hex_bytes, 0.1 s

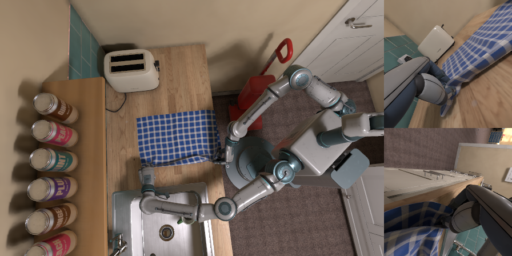R 130 1147 87, -75 61 -26, 48 23 -85, 0, tips 15 42 123, 22 54 121, 4 49 124, -13 47 120, -28 50 106. L -215 1151 44, -14 92 36, 10 37 -92, 0, tips 19 -45 121, 21 -59 122, 7 -49 124, -13 -48 119, -28 -50 106. Camera 1358, 0 98 22, 100 0 0

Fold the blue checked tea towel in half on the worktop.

800800800800800800FE6800800800800800800800800800800800800800800800800800800800800800FFF800800800800800800800800800800800800800800800
